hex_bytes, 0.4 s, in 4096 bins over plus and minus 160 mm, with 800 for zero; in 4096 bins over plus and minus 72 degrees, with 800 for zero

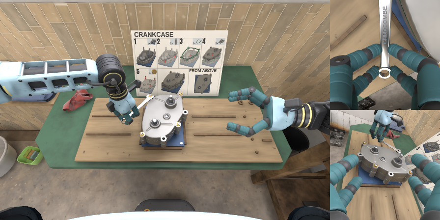R 190 353 240, -93 27 26, 16 -34 93, 70, tips 18 -43 129, 19 43 130, -19 43 129, -19 -43 130. L -142 485 306, 0 100 0, 78 0 -62, 6, tips 19 11 131, 19 -11 130, -19 -14 131, -19 14 131. Base. Head 0 55. Camera 606, 0 82 57, 100 0 0

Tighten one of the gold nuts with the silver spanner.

8037FD80080080080060580080080080080080080080080080080080082274E7FC7FF7FA8A9FFF800800800800800800800800800800800800800800800800800
